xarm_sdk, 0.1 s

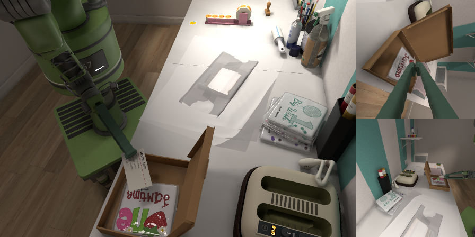R 583 -27 169, 86 11 -50, 50 6 86, 0. Camera 1127 -90 886, -60 29 -75, 52 85 -9
arm.set_servo_cartesian([582.7, -27.0, 168.9, 120.2, 0.0, 97.2])
arm.set_gripper_position(0)

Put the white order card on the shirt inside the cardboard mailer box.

arm.set_servo_cartesian([620.2, -28.4, 164.3, 120.2, 0.0, 87.7])
